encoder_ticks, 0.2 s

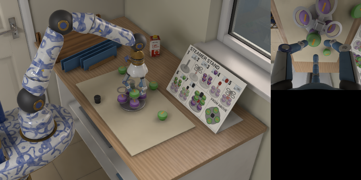R joints -11 27 -29 96 15 61 9, 520 -90 145, -1 0 -100, 85 -52 -1, 51, tips 0 -33 146, 29 17 146, -29 17 146. Torso joints 508. Camera -224 -1160 1192, 44 64 -63, 82 -57 0
1923,2361,1714,3142,2219,2739,2146,51,0,-33,146,29,17,146,-29,17,146,508

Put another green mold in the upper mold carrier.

1996,2408,1733,3054,2226,2779,2039,53,0,-34,146,30,17,146,-29,17,146,508
